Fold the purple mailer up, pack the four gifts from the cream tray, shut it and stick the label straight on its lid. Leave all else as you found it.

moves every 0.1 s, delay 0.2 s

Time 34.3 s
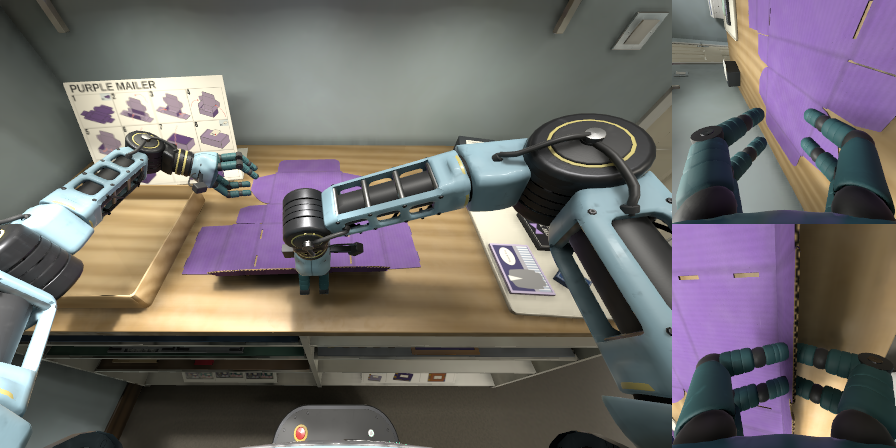C549 R489617320499598521503521402000t519498607i519512606m481512606r481498605e563540303 L443602379581553524450585485040t518528631i519472631m481472631r481528631e400567289 E500549

L502499498
hold
hold
R508493492
R515486484500501500500
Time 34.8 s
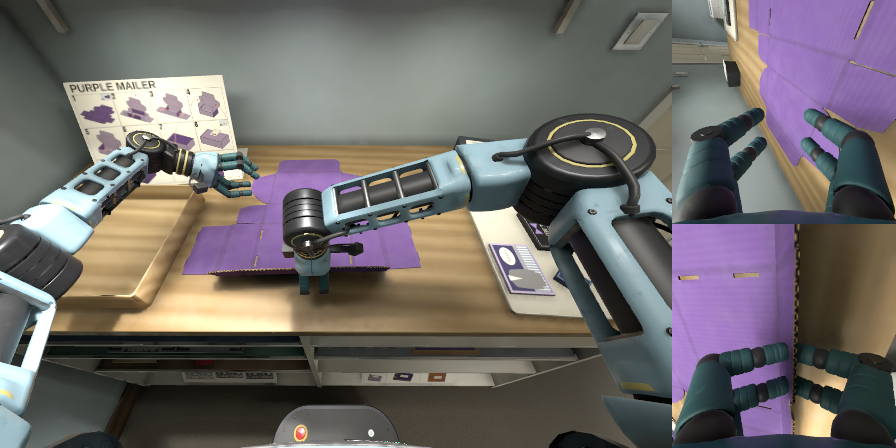C549 R489617320499598521503521402000t519498607i519512606m481512606r481498605e563540303 L443602379581553524449585485040t518528631i519472631m481472631r481528631e400567288 E500549

R524482475 L502504499
R530484468 L503510499
R534484465500501500500 L504518500500501500500
R534482465 L504524501
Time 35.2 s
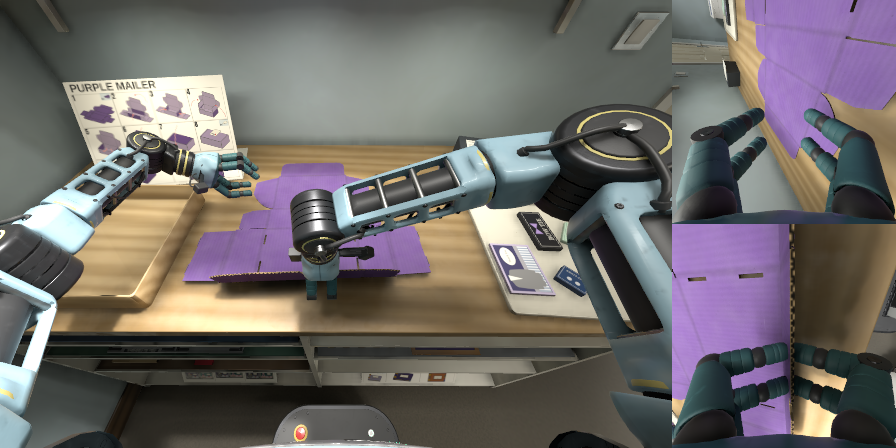C549 R495613314499598522502522402000t519498607i519511606m481512606r481498605e567537302 L443603379581553524450585485040t518528631i519472631m481472631r481528631e401567288 E500549

R530474469499501499500 L504527501
R524465476499501499500e524480486 L504526501500501501500
R515456485e518478486 L503523500
R508452492e512479487 L504517500
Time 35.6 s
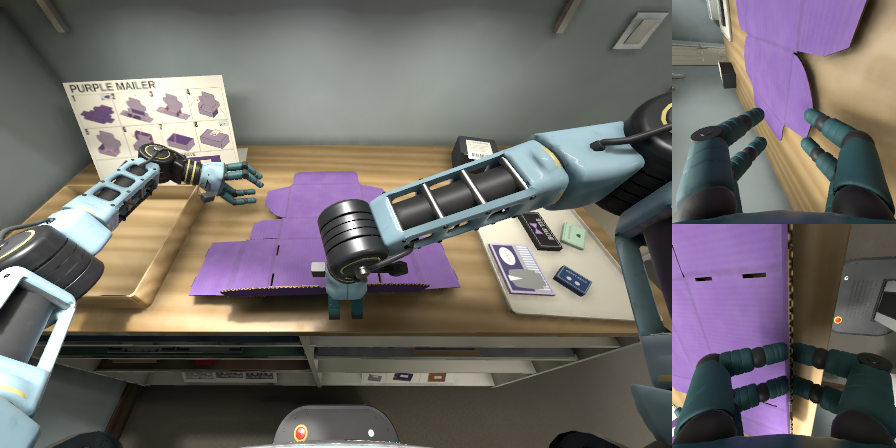C549 R506605303499598522501522402000t519498607i519511606m481512606r481498605e580531297 L444612380582552523450585485040t518528631i519472631m481472631r481528631e406570291 E500549

R504452498e508482489 L513510500
R501457500e505485491 L523504499501500500500
R501470500 L531501499
Ri500491495r500508492 L534499498
